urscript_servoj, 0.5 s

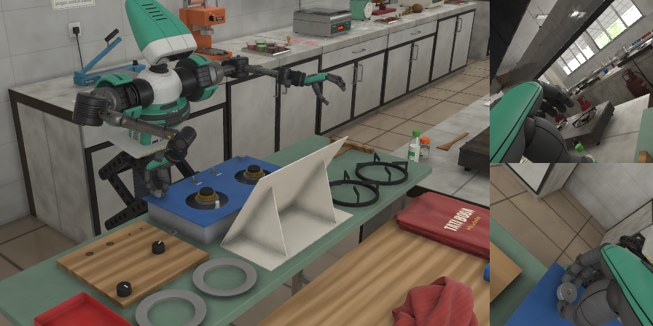R joints 125 54 -122 84 115 -115 -164, 456 -364 93, 0 0 -100, -99 -17 0, 21, tips 15 28 124, 24 64 125, 6 64 125, -10 40 61, -21 39 56. L joints 118 103 -103 122 14 -48 76, 545 514 226, 63 31 -71, -63 -33 -71, 73, tips 15 -3 125, 21 -91 126, 4 -91 125, -12 -91 122, -27 -91 108. Torso joints 188. Base. Camera 1688 -1382 872, -60 70 -40, 76 65 0
servoj([2.1751, 0.9344, -2.1302, 1.4614, 2.0076, -2.0006, -2.8568]) # right
rq_move(200) # right
set_thumb([0.015, 0.028, 0.124]) # right
set_index([0.024, 0.064, 0.125]) # right
set_middle([0.006, 0.064, 0.125]) # right
set_ring([-0.010, 0.040, 0.061]) # right
set_little([-0.021, 0.039, 0.056]) # right
servoj([2.0616, 1.8032, -1.7989, 2.1304, 0.2440, -0.8295, 1.3350]) # left
rq_move(60) # left
set_thumb([0.015, -0.003, 0.125]) # left
set_index([0.021, -0.091, 0.126]) # left
set_middle([0.004, -0.091, 0.125]) # left
set_ring([-0.012, -0.091, 0.122]) # left
set_little([-0.027, -0.091, 0.108]) # left
set_torso([0.188])
set_base([0.000, 0.000, 0.0000])

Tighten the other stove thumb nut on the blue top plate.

servoj([2.1577, 0.9441, -2.1162, 1.4195, 2.0676, -1.9902, -2.7452]) # right
rq_move(238) # right
set_thumb([0.015, 0.038, 0.122]) # right
set_index([0.023, 0.060, 0.124]) # right
set_middle([0.006, 0.057, 0.123]) # right
set_ring([-0.011, 0.042, 0.056]) # right
set_little([-0.021, 0.041, 0.052]) # right
servoj([2.0615, 1.8023, -1.7991, 2.1301, 0.2438, -0.8300, 1.3353]) # left
set_middle([0.004, -0.091, 0.126]) # left
set_ring([-0.013, -0.091, 0.122]) # left
set_little([-0.027, -0.093, 0.107]) # left
set_base([0.000, 0.000, -0.0001])
